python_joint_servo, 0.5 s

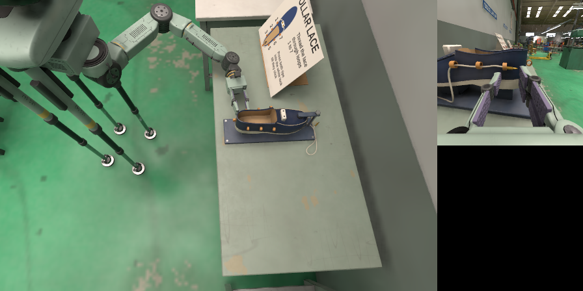R joints -72 89 105 93 -11 47 109, 800 8 97, 38 -92 0, -92 -38 2, 35. Torso joints 608. Base. Camera 809 -526 1024, -7 35 -93, 98 21 0
arm.servo_j([-1.258, 1.547, 1.825, 1.631, -0.199, 0.827, 1.896])
arm.gripper.move(0.035)
torso.move(0.608)
base.move(0.000, 0.000, 0.000)

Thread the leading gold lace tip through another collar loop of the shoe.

arm.servo_j([-1.235, 1.539, 1.846, 1.609, -0.201, 0.825, 1.941])
arm.gripper.move(0.018)
